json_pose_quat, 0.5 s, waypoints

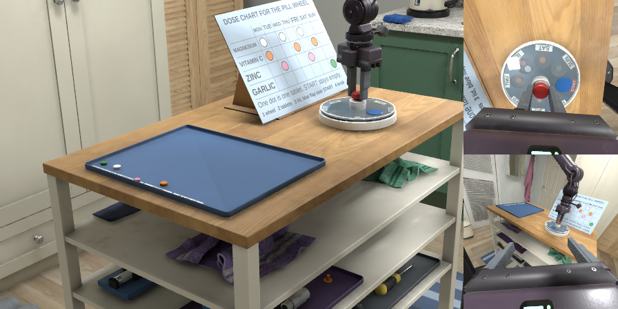R 356 -198 184, 9 97 -23, 96 -2 28, 110. L 533 209 72, 0 0 -100, -77 -63 0, 31. Base. Camera -1182 375 564, 93 9 -36, 8 -100 -4
{"right": {"position": [0.356, -0.198, 0.184], "rotation": [0.348, -0.497, -0.608, -0.513], "gripper": 0.110}, "left": {"position": [0.533, 0.209, 0.072], "rotation": [0.001, -0.904, 0.427, 0.002], "gripper": 0.031}, "base": [0.000, 0.000, 0.000]}

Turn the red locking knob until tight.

{"right": {"rotation": [0.348, -0.497, -0.608, -0.512]}, "left": {"position": [0.534, 0.209, 0.069], "rotation": [0.001, -0.747, 0.665, -0.003], "gripper": 0.000}}
